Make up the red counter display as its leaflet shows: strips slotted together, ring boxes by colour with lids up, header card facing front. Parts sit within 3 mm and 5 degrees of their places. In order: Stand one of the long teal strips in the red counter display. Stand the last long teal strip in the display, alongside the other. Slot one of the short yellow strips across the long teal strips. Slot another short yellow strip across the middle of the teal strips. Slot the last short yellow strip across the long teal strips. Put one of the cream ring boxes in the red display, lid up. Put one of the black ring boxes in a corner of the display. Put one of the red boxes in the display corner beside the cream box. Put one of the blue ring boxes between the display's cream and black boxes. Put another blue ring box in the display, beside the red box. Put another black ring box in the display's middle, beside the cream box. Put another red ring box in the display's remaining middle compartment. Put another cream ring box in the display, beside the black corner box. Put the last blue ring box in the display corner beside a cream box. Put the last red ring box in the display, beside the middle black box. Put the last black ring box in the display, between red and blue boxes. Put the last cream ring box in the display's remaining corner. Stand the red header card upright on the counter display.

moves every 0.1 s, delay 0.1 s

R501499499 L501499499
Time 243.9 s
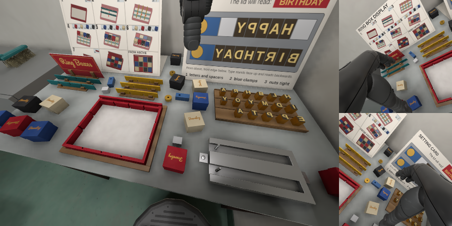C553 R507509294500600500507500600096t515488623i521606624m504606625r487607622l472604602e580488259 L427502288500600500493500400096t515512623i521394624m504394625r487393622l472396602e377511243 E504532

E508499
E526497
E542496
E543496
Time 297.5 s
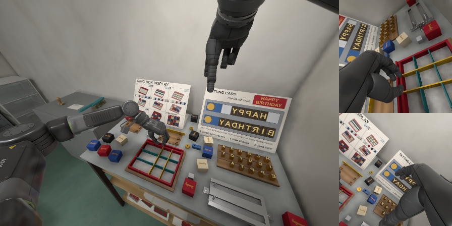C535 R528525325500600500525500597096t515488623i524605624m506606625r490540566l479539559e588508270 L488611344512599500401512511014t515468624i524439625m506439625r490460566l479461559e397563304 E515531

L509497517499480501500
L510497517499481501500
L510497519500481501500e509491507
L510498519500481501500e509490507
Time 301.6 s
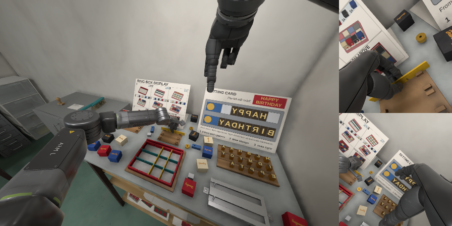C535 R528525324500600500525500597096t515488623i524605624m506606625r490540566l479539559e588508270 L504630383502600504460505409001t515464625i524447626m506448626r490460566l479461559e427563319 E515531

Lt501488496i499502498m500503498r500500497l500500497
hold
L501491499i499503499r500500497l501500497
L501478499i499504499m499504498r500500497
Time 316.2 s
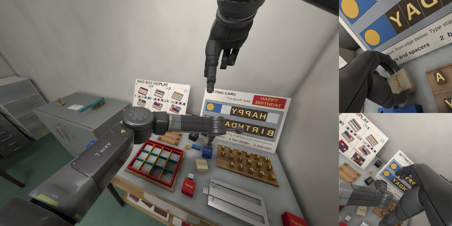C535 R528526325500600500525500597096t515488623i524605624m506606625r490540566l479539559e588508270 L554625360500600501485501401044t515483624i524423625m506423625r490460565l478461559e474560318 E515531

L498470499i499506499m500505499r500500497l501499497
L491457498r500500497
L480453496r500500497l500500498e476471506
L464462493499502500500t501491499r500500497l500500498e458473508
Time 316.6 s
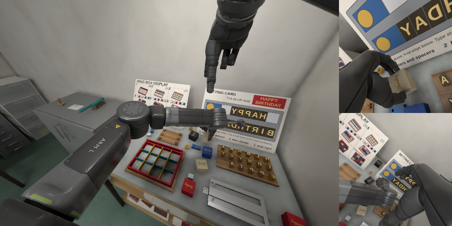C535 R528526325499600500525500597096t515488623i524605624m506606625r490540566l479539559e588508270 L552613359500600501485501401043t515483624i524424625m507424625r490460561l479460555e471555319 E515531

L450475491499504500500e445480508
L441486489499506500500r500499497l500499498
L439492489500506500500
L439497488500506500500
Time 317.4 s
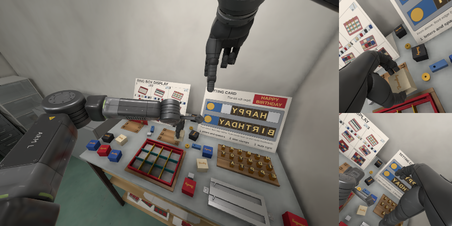C535 R528525324500600500525501597096t515488623i524605624m506606625r490540566l479539559e588508270 L508603351500600501471501404043t515483624i523424625m507424625r490458557l478459552e425545318 E515531

L444507488500507500500e444506473
L451511490499505500500
L460514492499503500500
L473519494
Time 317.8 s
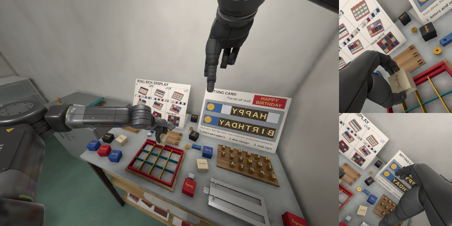C535 R528525325500600500525500597096t515488623i524605624m506606625r490540566l479539559e589508270 L487607348501600500464501407043t515483624i523424625m507424625r490457556l478458551e403548308 E515531

L484519496
L494513498
hold
hold
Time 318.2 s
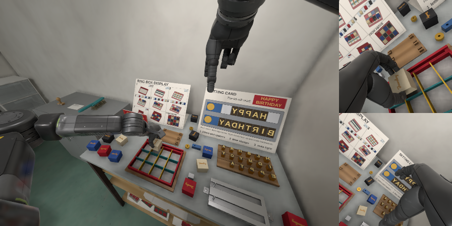C535 R528525325500600500525500597096t515488623i524605624m506606625r490540566l479539559e589508270 L481613346500600500463500407043t515483624i523424625m507424625r490457556l478458551e396552303 E515531

hold
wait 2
L502499499
hold
hold
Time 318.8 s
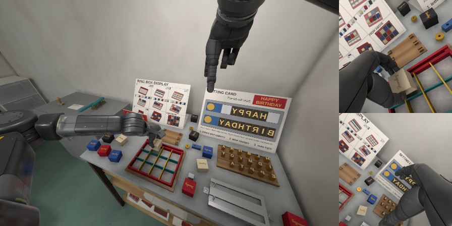C535 R528525325500600500525500597096t515488623i524605624m506606625r490540566l479539559e588508270 L481613346500600500463500407043t515483624i523424625m507424625r490457556l478458551e396552303 E515531

hold
L499503498503500494500
L497508497506499488500
L494510496506499486500
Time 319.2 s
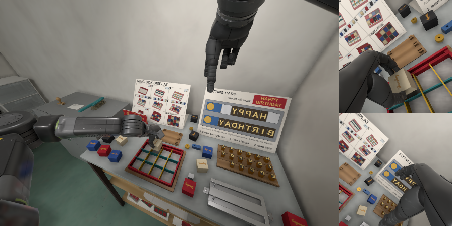C535 R528525325500600500525500597096t515488623i524605624m506606625r490540566l479539559e588508270 L481614346505600502463504407043t515483624i523424625m507424625r490457556l478458551e395553303 E515531

L494508496505500488500
L495507496
L497506497501500500500
L502505500497500507500
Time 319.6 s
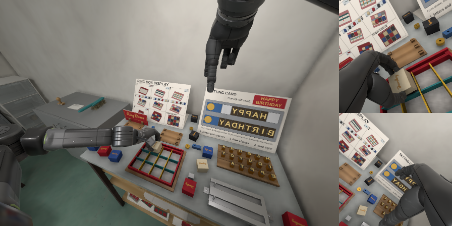C535 R528525325500600500525500597096t515488623i524605624m506606625r490540566l479539559e589508270 L479618345518598508465514407043t515483624i523424625m507424625r490457556l478458551e388558296 E515531

L507505502495500512500
L509508502495500513500e525491523
L507510501496500511500t501493499i500503500
L504506501497500507500t500498500i500501500m500501500
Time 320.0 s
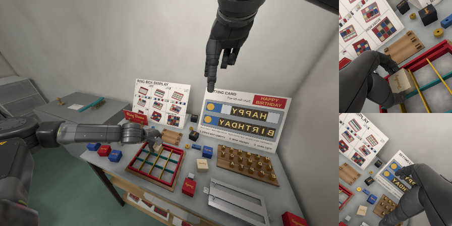C535 R528526325500600500525500597096t515488623i524605624m506606625r490540566l479539559e588508270 L481622346504600502464503407043t515483624i523424625m507424625r490457556l478458551e394556302 E515531

Lt500501500i500499500m500499500
Lt500501500i500499500m500498500
Lt500502500i500498500m500498500
Lt500502500i500498500m500498500
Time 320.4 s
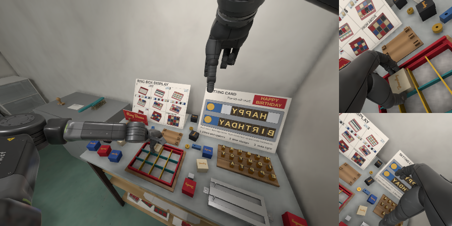C535 R528525325500600500525500597096t515488623i524605624m506606625r490540566l479539559e588508270 L481623346500600500464500407047t515485625i524423625m507422625r490457556l478458551e397555305 E515531

Lt500503500i500497500m500497500
Lr500501502l500501501
Li500498500r500502506l501502505
Lr500501504l501503505
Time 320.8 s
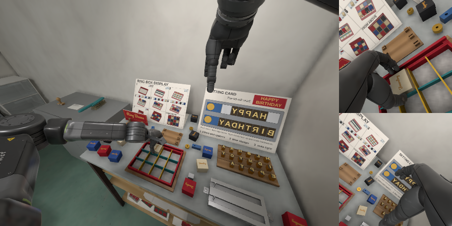C535 R528525325500600500525500597096t515488623i524605624m506606625r490540566l479539559e588508270 L481623346500600500464500407052t515487625i524420625m507419625r490457557l478458551e397555305 E515531

L501497498r500503504l500501504
L501487498r500502504l500500503
L501476499
L500472499
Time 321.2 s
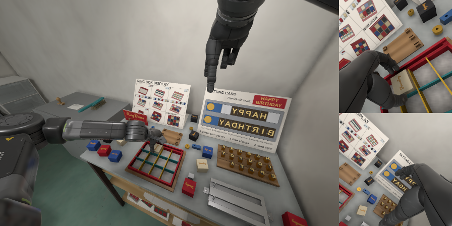C535 R528525325500600500525500597096t515488623i524605624m506606625r490540566l479539559e588508270 L481618346500600500464500407053t515488625i524419625m507419625r490460564l478460557e397554304 E515531

L500475499r500500502l500500501
L500485499
L501493499
L501499499500500500500r500499501l501500501
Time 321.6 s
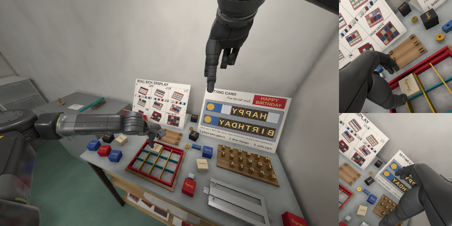C535 R528525325500600500525500597096t515488623i524605624m506606625r490540566l479539559e588508270 L481612346500600500464500407053t515488625i524419625m507419625r490461565l478460558e396551304 E515531

hold
Ll501501501
R496498499
R486497502e486489498
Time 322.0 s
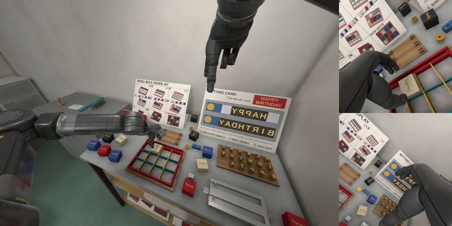C535 R528525325500600500525500597096t515488623i524605624m506606625r490540566l479539559e588508270 L481612346500600500464500407053t515488625i524419625m507419625r490460566l479461559e396551304 E515531

R474497505e475482497
R465496508e466480497
R465497508e466487502
R474501506
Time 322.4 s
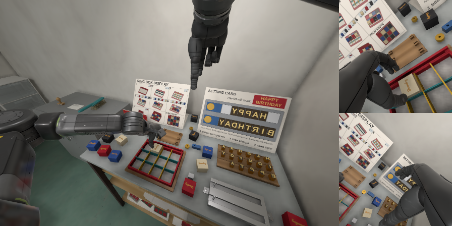C535 R517524327500600499525501597096t515488623i524605624m506606625r490540566l479539559e580502269 L481612346500600500464500407053t515488625i524419625m507419625r490460566l479461560e396551304 E515531

R486503502
R496502500
hold
hold
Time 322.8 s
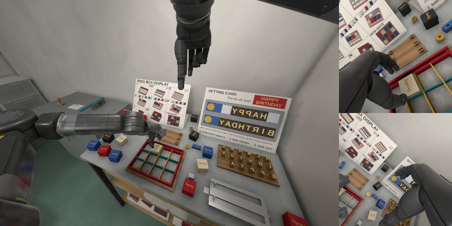C535 R511526329500600500525501597096t515488623i524605624m506606625r490540566l479539559e573501270 L481612346500600500464500407053t515488625i524419625m507419625r490460566l479461560e396551304 E515531

hold
hold
hold
R502498498
hold
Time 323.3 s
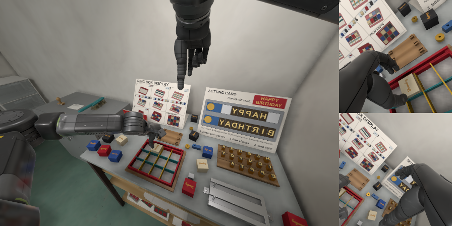C535 R511525329500600500525500597096t515488623i524605624m506606625r490540566l479539559e573501271 L481612346500600500464500407053t515488625i524419625m507419625r490460566l479461560e396551304 E515531

R502498497
hold
hold
hold
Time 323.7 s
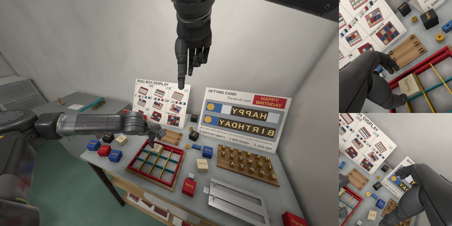C535 R511525329500600500525500597096t515488623i524605624m506606625r490540566l479539559e573501270 L481612346500600500464500407053t515488625i524419625m507419625r490460566l479461560e396551304 E515531

B499501497
B497503489
B495507477
B492511464
B490514452
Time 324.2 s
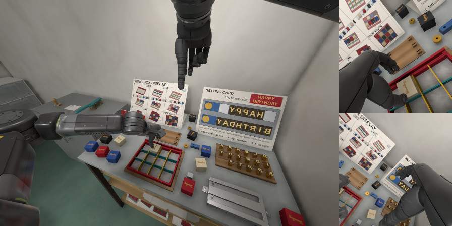C535 R511525329500600500525500597096t515488623i524605624m506606625r490540566l479539559e573501270 L481612346500600500464500407053t515488625i524419625m507419625r490460566l479461560e396551303 E515531

B487517442
B486520434
B484522428
B484524422
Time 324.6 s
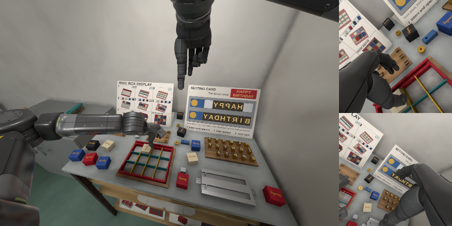C535 R511525328500600500525500597096t515488623i524605624m506606625r490540566l479539559e573501270 L481612346500600500464500407053t515488625i524419625m507419625r490460566l479461560e396551303 E515531

B483525420
B483524420
B484523422
B485522426
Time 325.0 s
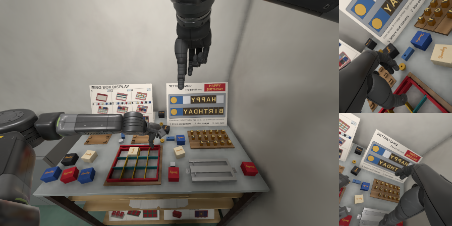C535 R511525329500600500525500597096t515488623i524605624m506606625r490540566l479539559e573501271 L481612346500600500464500407053t515488625i524419625m507419625r490460566l479461560e396551304 E515531

B485521432
B487518440
B489515450
B491512460
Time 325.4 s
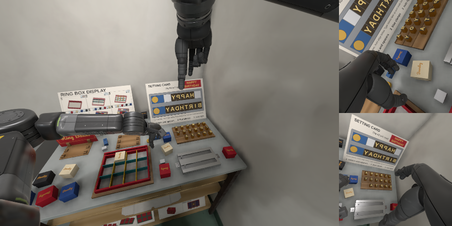C535 R511525329500600500525500597096t515488623i524605624m506606625r490540566l479539559e573501271 L481612346500600500464500407053t515488625i524419625m507419625r490460566l479461560e396551304 E515531

B493509471
B497505484
hold
hold
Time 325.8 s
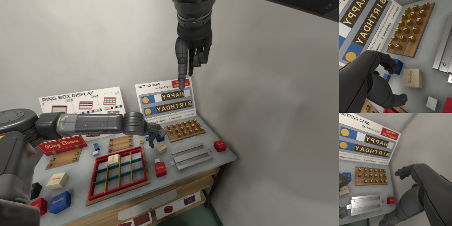C535 R512525329500600500525500597096t515488623i524605624m506606625r490540566l479539559e574501271 L481612346500600500464500407053t515488625i524419625m507419625r490460566l479461560e397551304 E515531

hold
hold
hold
L493498508502496501500t500502500i500498500m500498500
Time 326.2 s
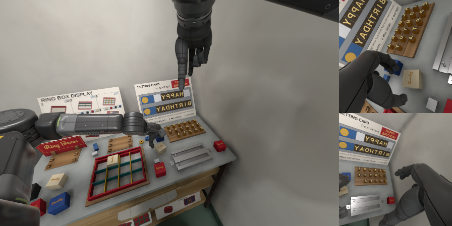C535 R511525329500600500525500597096t515488623i524605624m506606625r490540566l479539559e573501270 L481612346500600500464500407053t515488625i524419625m507419625r490460566l479461560e396551303 E515531

L485497519503492501500
L476496530505488502500i500498500
L472495535506485502500
L469495539506483502500
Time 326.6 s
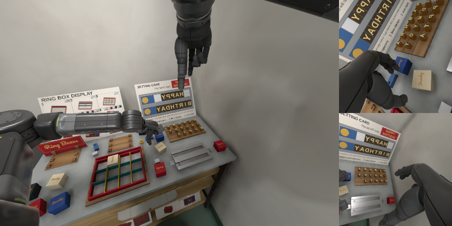C535 R511525329500600500525500597096t515488623i524605624m506606625r490540566l479539559e573501270 L475611353498600504473503404056t515489625i524418625m507417625r490460566l479461560e395552303 E515531

L468495539506483502500e500499500
L468496539507483503500e504498503
L469495538507483503500
L472497536507483503500
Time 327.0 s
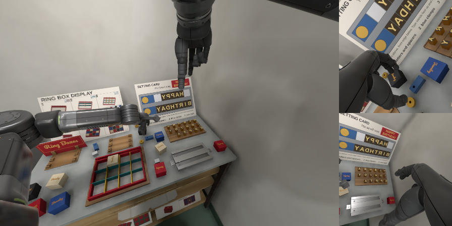C535 R511525329500600500525500597096t515488623i524605624m506606625r490540566l479539559e573501270 L462610370493599511496511401057t515489625i524417625m507417625r490460566l479461560e395552303 E515531

L475498532507483502500
L478500528507483503500
L480500525507484503500
L481503524505488502500
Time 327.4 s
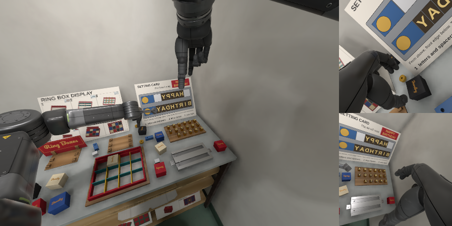C535 R511525328500600500525500597096t515488623i524605624m506606625r490540566l479539559e573501270 L451610384487598517519520404057t515489625i524417625m507417625r490460566l479461560e399553305 E515531

L482506523503493501500e506502504
L485510518
L491512511
L496509505
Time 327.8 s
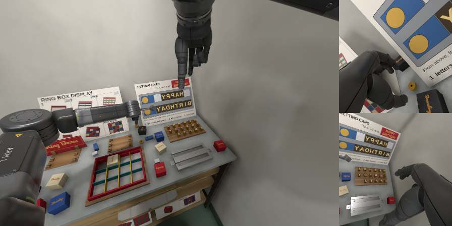C535 R511525328500600500525500597096t515488623i524605624m506606625r490540566l479539559e573501270 L443612393483597520530524408057t515489625i524417625m507417625r490460566l479461560e402554308 E515531

hold
hold
hold
hold
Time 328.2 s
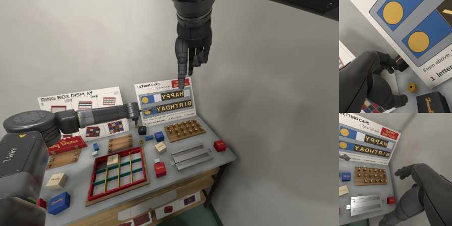C535 R511525328500600500525500597096t515488623i524605624m506606625r490540566l479539559e573501270 L442615395483596520529524408057t515489625i524417625m507417625r490460566l479461560e402556308 E515531

L501498491
L501498487500501500500
L498498499
L494498517
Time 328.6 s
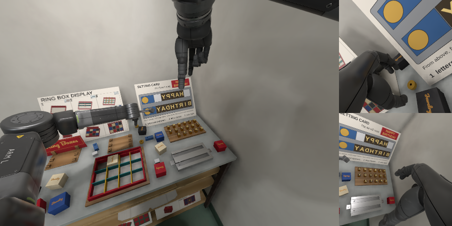C535 R511525328500600500525500597096t515488623i524605624m506606625r490540566l479539559e573501270 L442615392483596520529524407057t515489625i524417625m507417625r490460566l479461560e401556307 E515531

L492499528
L493499530
L493499530501500500500e517500510
L493498529
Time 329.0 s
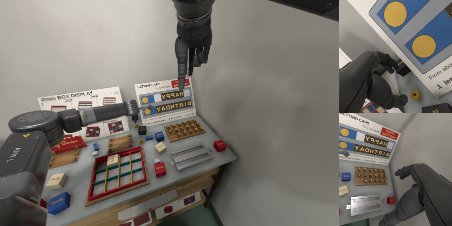C535 R511525329500600500525500597096t515488623i524605624m506606625r490540566l479539559e573501270 L439615402483597520529524407057t515489625i524417625m507417625r490460566l479461560e405557310 E515531

L491497529
L489498527
L488499527
L489500526
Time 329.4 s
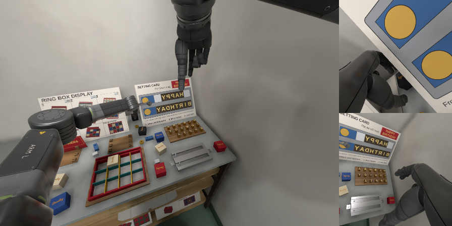C535 R511526329500600500525500597096t515488623i524605624m506606625r490540566l479539559e573501270 L435616416483596520529524407057t515489625i524417625m507417625r490460566l479461560e414559315 E515531

L493505518
L496509510
L499508502
hold
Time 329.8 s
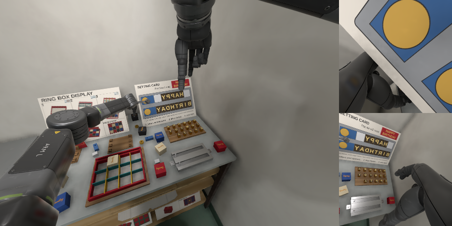C535 R511526329500600500525500597096t515488623i524605624m506606625r490540566l479539559e573501270 L432618422483596520529524407057t515489625i524417625m507417625r490460566l479461560e419561316 E515531

hold
hold
Lt500503500i500497500m500497500
Lt500506500i500494500m500494500
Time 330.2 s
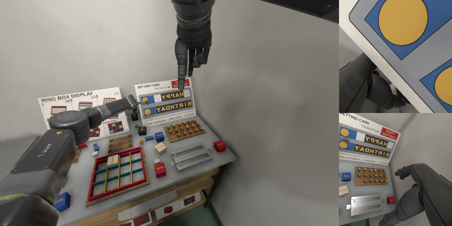C535 R511526328500600500525500597096t515488623i524605624m506606625r490540566l479539559e573501270 L432619422483596521529525408057t515489625i524417625m507417625r490460566l479461560e419562317 E515531

hold
hold
L500499499
L500507499
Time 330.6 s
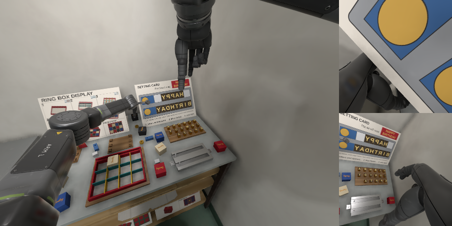C535 R511526329500600500525500597096t515488623i524605624m506606625r490540566l479539559e573501270 L432619422483596521529525408068t515495625i524411625m507412625r490460566l479461560e419562317 E515531

L501516499
L501520499
L501517499
L501509498
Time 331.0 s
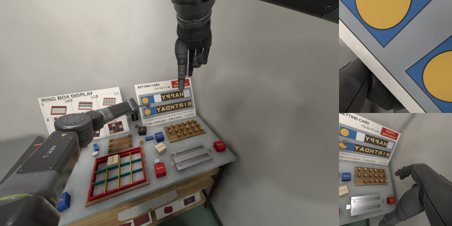C535 R511526329500600500525500597096t515488623i524605624m506606625r490540566l479539559e573501270 L432627423483596521529525407069t515495625i524411625m507411625r490460566l479461560e421566317 E515531

L501502498
hold
Lt500498500i500503500m500503500
Lt500495500i500505500m500505500
Li500505500m500505500
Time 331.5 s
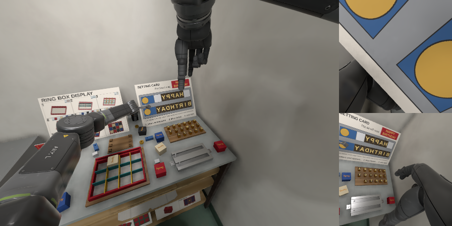C535 R511526328500600500525500597096t515488623i524605624m506606625r490540566l479539559e573501270 L432628423483596521529525408068t515495625i524412625m507412625r490460566l479461560e421566317 E515531

Lt500496500i500505500m500505500
Lt500496500i500505500m500505500
Lt500496500i500505500m500505500
Lt500496500i500505500m500505500
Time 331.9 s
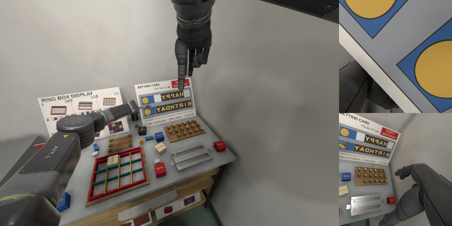C535 R511526329500600500525500597096t515488623i524605624m506606625r490540566l479539559e573501270 L432628422483596521529525408056t515490625i524419625m507419625r490460566l479461560e422566317 E515531

Lt500496500i500505500m500505500
Lt500496500i500505500m500505500
Lt500501500i500502500m500505500
Lt500496500m500501500r500500499
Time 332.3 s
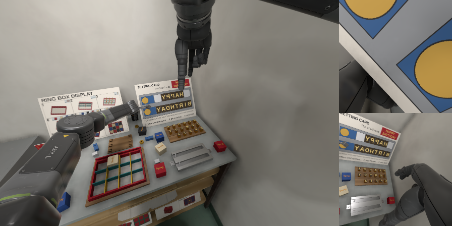C535 R511526329500600500525500597096t515488623i524605624m506606625r490540566l479539559e573501270 L432627423483596521529525408047t515487625i524424626m507425626r490460566l479461560e421566317 E515531

Lt501491499i500503500m500502499r500500497l500500498
L500497499t501489499
L501487499i499505499m499505498r500500497l501500497
L501475499t500490499i499506499m499506499r500500497e496486501
L502466498r500500497l501499497e494480500
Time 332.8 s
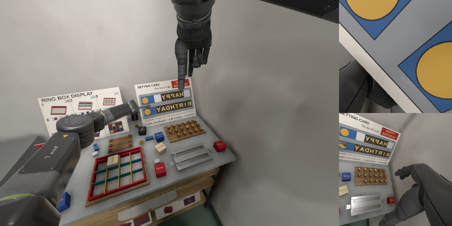C535 R511526329500600500525500597096t515488623i524605624m506606625r490540566l479539559e573501270 L432626423483596521529525408045t515485624i524424626m507424625r490460563l479461557e421566317 E515531

L503465496m500505499r500500497
L507474486
L510485476r500500497l500500498
L512494469
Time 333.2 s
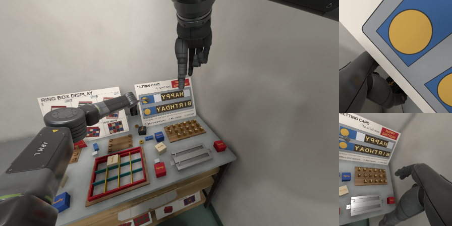C535 R511525328500600500525500597096t515488623i524605624m506606625r490540566l479539559e573501270 L433614421483596521529525408045t515485625i523425625m506425625r490460560l479460554e417558316 E515531

L513497467
L512499465r499499498l500499498
L510499463
L510498457e479494487
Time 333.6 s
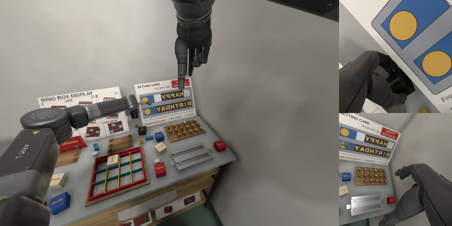C535 R511525328500600500525500597096t515488623i524605624m506606625r490540566l479539559e573501270 L438613408483596521529525408045t515485625i523425625m506425625r490460558l479460552e408556311 E515531

L513497451r500498499l500499499
L515495446499500500500
L515494444
L514493443
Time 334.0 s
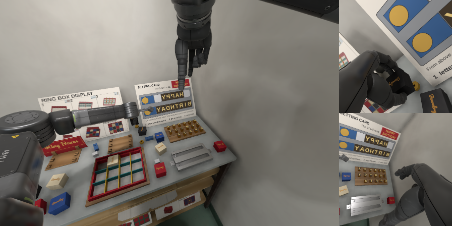C535 R511526329500600500525500597096t515488623i524605624m506606625r490540566l479539559e574501270 L442612390483596521529525408045t515485625i523425625m506425625r490458556l478458551e399554306 E515531

L514493443e487496489
L513493443
L514493443499499500500
L514495443
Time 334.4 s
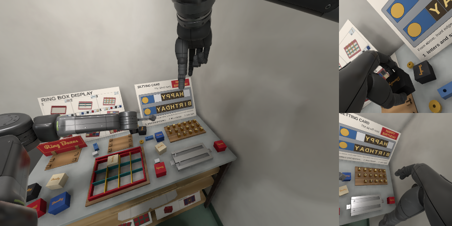C535 R511525329500600500525500597096t515488623i524605624m506606625r490540566l479539559e573501270 L448609367483596521529525408045t515485625i523425625m506425625r490458556l478458551e393553301 E515531

L514499444e501500500
L512504450e502500502
L510509458
L507515471
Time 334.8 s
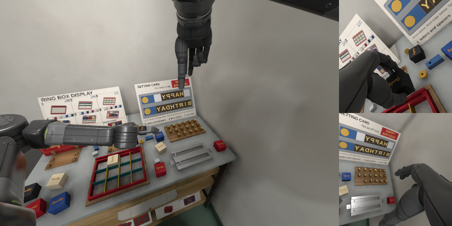C535 R511525329500600500525500597096t515488623i524605624m506606625r490540566l479539559e573501270 L453609346483596521530525408045t515485625i523425625m506425625r490458556l478458551e392553300 E515531

L505518483
L503513492
hold
hold
